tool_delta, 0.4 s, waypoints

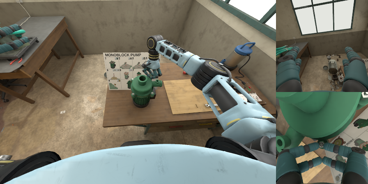R 93 482 417, 1 95 -30, -67 23 70, 8, tips 19 -13 110, 19 11 108, -19 8 107, -19 -8 106. L -456 148 320, -12 7 99, 98 14 11, 112, tips 19 66 131, 19 -66 131, -19 -66 131, -19 66 131. Base. Camera 675, 0 84 53, 100 0 0

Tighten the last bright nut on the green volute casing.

R504512500500500424495t500506499i500501500m500497502r500502503 L500500500i500500500m500500500 B500500500
